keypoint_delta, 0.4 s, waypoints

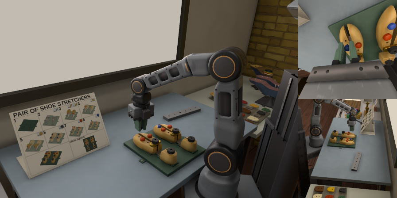R -8 502 868, 0 100 1, 84 0 54, 14. Base. Camera 600, 2 40 92, 100 -5 0

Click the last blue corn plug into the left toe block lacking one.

R496516496507500501495500494 B500500500
